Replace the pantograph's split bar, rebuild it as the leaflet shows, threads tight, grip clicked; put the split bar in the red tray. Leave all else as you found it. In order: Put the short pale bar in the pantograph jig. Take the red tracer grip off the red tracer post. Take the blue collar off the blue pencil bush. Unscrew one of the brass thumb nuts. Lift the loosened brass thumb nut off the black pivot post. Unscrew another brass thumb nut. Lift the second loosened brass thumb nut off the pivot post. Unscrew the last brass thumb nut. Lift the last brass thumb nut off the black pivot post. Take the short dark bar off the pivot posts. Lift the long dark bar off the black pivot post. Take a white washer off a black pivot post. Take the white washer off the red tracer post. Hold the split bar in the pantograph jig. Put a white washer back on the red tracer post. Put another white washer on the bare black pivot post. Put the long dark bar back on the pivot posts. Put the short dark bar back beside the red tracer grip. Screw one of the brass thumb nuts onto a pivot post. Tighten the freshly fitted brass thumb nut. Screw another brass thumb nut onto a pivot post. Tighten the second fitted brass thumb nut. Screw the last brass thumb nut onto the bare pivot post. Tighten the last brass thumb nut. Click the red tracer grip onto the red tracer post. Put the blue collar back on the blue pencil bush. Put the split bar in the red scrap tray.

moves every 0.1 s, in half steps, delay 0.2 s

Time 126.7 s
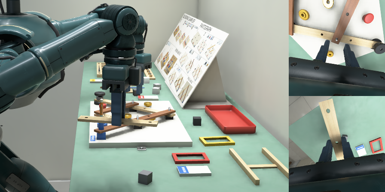C513 R485572499500600500517500599025e428546462 L489589633500600501420500561038e464535704

L470500471500510500500
L485500486
L496500495
hold
hold
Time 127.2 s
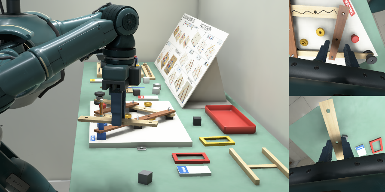C513 R485572499500600500517500599025e428546462 L479589622500600501429499570038e469533696

L500510500
L500524500
L500536500
L500542500
L501536502
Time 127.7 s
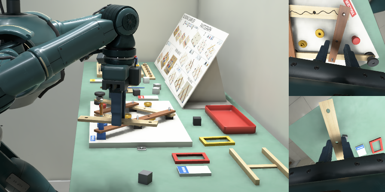C513 R485572499500600500517500599025e427546462 L479592622500600501429499570038e470535696

L501524502
L500512500
hold
hold
hold
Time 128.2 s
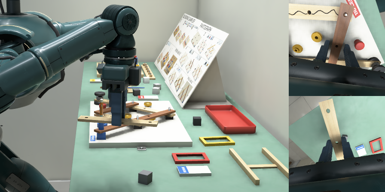C513 R485572499500600500517500599025e427546462 L479599622500600501429499570038e471539696

L500498500500500500481
hold
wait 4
L500494500
L500484500
L500472500
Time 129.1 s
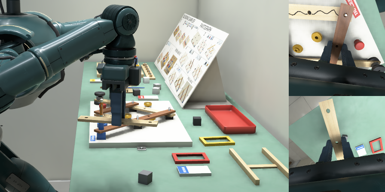C513 R485572499500600500517500599025e427546462 L479599622500600501429499570024e471539696

L502466499e496476501
L510466487
L525468465
L543476442
L556490424
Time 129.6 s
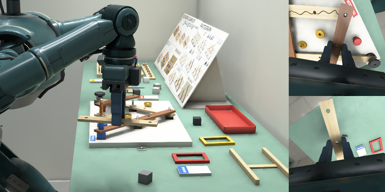C513 R485572499500600500517500599025e428547462 L480592621500600501429500570024e470534695

L561498414
L562500413
L565500413
L565502413e519500408
L564502411
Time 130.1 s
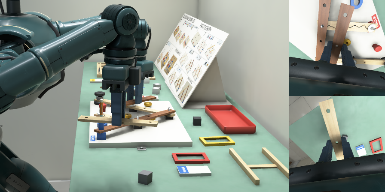C513 R485572499500600500517500599025e428547462 L494589601499600501429498570024e480533674

L564500411
L563510417
L559528424
L541548444
L520564475
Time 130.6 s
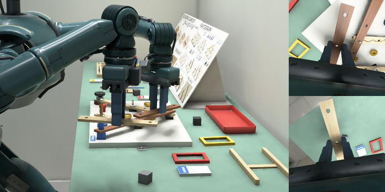C513 R485572499500600500517500599025e428546462 L511589578499600501429498570024e483535646

L506562495
L501544502e501516504
L500524500
hold
hold
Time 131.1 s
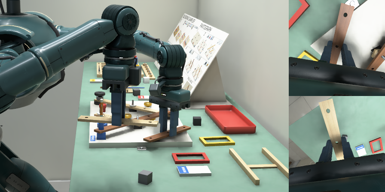C513 R485572499500600500517500599025e428546462 L517603570500600501429499570024e482543636

hold
L500500500500500500513
hold
hold
hold
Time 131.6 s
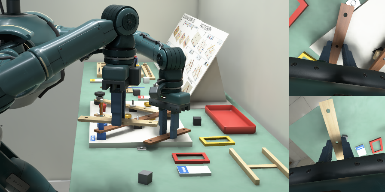C513 R485572499500600500517500599025e427546462 L517604570500600501429499570032e482544636

L500492500
L500474500
L495450504
L489426509
L471432527
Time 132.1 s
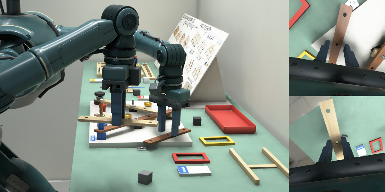C513 R485572499500600500517500599025e427546462 L517600570500600501429499570037e482543636

L445462552e505466577
L428488567
L425498569
L436500557
L453502543
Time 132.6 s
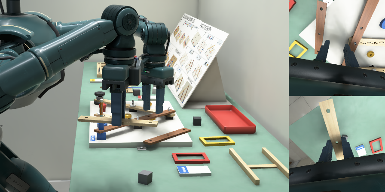C513 R485572499500600500517500599025e427547462 L504589582501600500429500571037e483534651

L471502525
hold
hold
L500502500
hold
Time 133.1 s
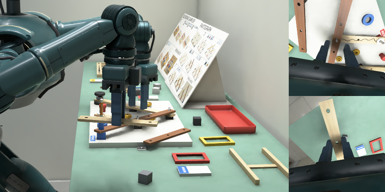C513 R485572499500600500517500599025e428547462 L495589589500600501429500570037e482533663

hold
L500510500
L500524500
L501536502
L501542502
